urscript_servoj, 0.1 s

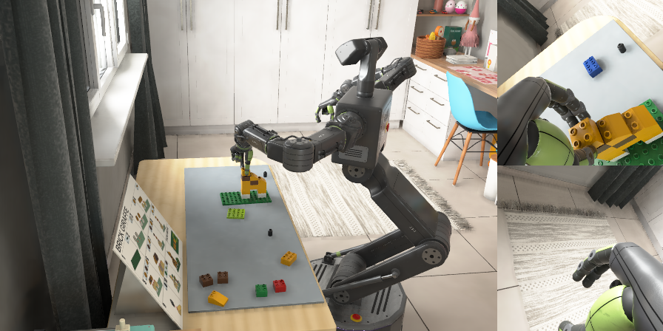R joints 52 119 -77 114 89 -27 17, 300 -557 90, 0 2 -100, 97 -24 0, 50, tips 15 14 124, 24 79 125, 6 79 126, -10 40 66, -21 39 60. L joints 105 80 -107 119 107 -53 -25, 393 264 132, -2 -1 -100, -53 85 0, 26, tips 15 -27 124, 24 -67 125, 6 -68 125, -10 -43 56, -22 -42 51. Torso joints 303. Base. Camera -280 1856 911, 35 -84 -40, -92 -39 1
servoj([0.9025, 2.0778, -1.3507, 1.9878, 1.5457, -0.4742, 0.2910]) # right
rq_move(123) # right
set_thumb([0.015, 0.014, 0.124]) # right
set_index([0.024, 0.079, 0.125]) # right
set_middle([0.006, 0.079, 0.126]) # right
set_ring([-0.010, 0.040, 0.066]) # right
set_little([-0.021, 0.039, 0.060]) # right
servoj([1.8378, 1.3979, -1.8620, 2.0720, 1.8708, -0.9324, -0.4319]) # left
rq_move(187) # left
set_thumb([0.015, -0.027, 0.124]) # left
set_index([0.024, -0.067, 0.125]) # left
set_middle([0.006, -0.068, 0.125]) # left
set_ring([-0.010, -0.043, 0.056]) # left
set_little([-0.022, -0.042, 0.051]) # left
set_torso([0.303])
set_base([0.000, 0.000, 0.0000])

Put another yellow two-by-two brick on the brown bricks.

rq_move(124) # right
set_thumb([0.015, 0.015, 0.124]) # right
servoj([1.8339, 1.4040, -1.8634, 2.0775, 1.8661, -0.9304, -0.4327]) # left
rq_move(227) # left
set_thumb([0.017, -0.054, 0.114]) # left
set_index([0.022, -0.053, 0.121]) # left
set_middle([0.006, -0.055, 0.120]) # left
set_little([-0.021, -0.041, 0.051]) # left
set_base([0.000, 0.000, -0.0003])
